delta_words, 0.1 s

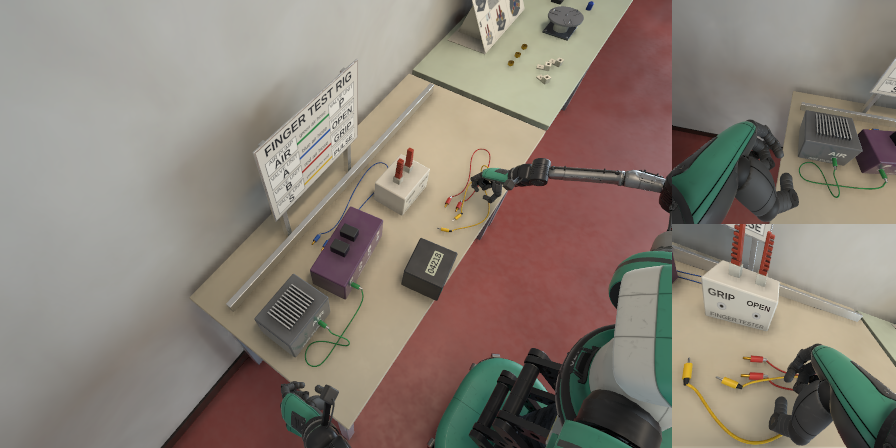R 428 1119 803, -22 97 -12, -56 -2 83, 11, tips 18 28 106, 18 65 108, 7 43 75, -10 40 66, -21 39 59. L -96 940 177, 23 77 60, 97 -14 -20, 12, tips 17 -28 106, 18 -66 108, 7 -44 74, -10 -40 66, -21 -39 60. Base. Camera 1185, -4 85 53, 100 5 0

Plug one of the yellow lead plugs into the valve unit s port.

R left 7 down 4 near 7 tipnear 1 ccw 1 close 1t500500500i500500501m500500500r500500500l500500499 L down 1 open 1t500501500i500500500m500500499r500500499l501500499 B500500500
